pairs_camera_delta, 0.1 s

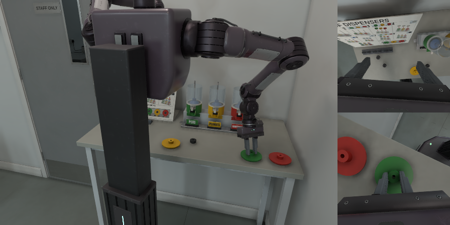R 386 183 1087, 9 99 10, -97 11 -22, 26. L -76 -333 1364, 2 92 39, 90 16 -41, 110. Base. Camera 1491, -2 -92 -39

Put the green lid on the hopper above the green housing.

R: position x=-1 y=-9 z=-3 grip=-26 | base forward=+0 left=+0 turn_left=+0.0
